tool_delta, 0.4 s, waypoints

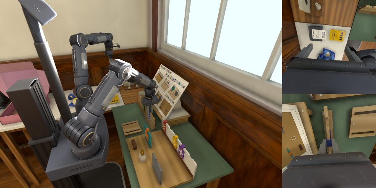R 45 642 873, 0 100 1, -95 0 -30, 17. L -286 396 1292, 0 100 0, 31 0 -95, 110. Base. Camera 719, -2 49 87, 100 3 0

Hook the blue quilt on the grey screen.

R500500490501500500495 L500500500 B500500500
